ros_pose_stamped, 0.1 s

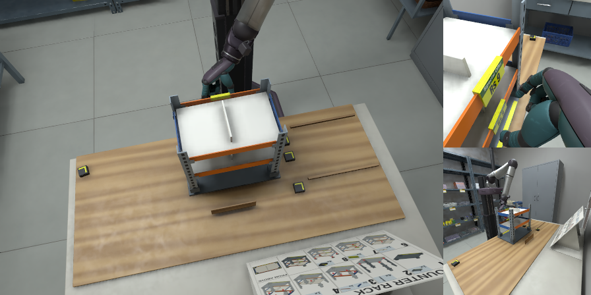R 441 -151 174, 55 1 -83, 0 -100 -1, 38, tips 15 10 125, 15 83 126, 7 43 73, -10 40 64, -21 39 58. Base. Camera 1032 -212 992, -47 4 -88, 19 98 -5
pose: {position: {x: 0.4409, y: -0.1511, z: 0.1736}, orientation: {x: -0.958, y: -0.001, z: -0.288, w: 0.003}}
gripper: {position: 0.0375}
thumb: {thumb_x: 0.0148, thumb_y: 0.0104, thumb_z: 0.1247}
index: {index_x: 0.0152, index_y: 0.0825, index_z: 0.1257}
middle: {middle_x: 0.0066, middle_y: 0.0433, middle_z: 0.0725}
ring: {ring_x: -0.0099, ring_y: 0.0399, ring_z: 0.0644}
little: {little_x: -0.0212, little_y: 0.0389, little_z: 0.0578}
base: {forward: 0.0000, left: 0.0000, turn_left: 0.000}

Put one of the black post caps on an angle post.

pose: {position: {x: 0.4200, y: -0.1511, z: 0.1832}, orientation: {x: -0.958, y: -0.001, z: -0.288, w: 0.004}}
gripper: {position: 0.0425}
thumb: {thumb_x: 0.0147, thumb_y: 0.0073, thumb_z: 0.1243}
index: {index_x: 0.0151, index_y: 0.0863, index_z: 0.1255}
middle: {middle_x: 0.0066, middle_y: 0.0434, middle_z: 0.0742}
ring: {ring_x: -0.0104, ring_y: 0.0402, ring_z: 0.0659}
little: {little_x: -0.0212, little_y: 0.0392, little_z: 0.0591}
base: {forward: 0.0001, left: -0.0001, turn_left: 0.000}
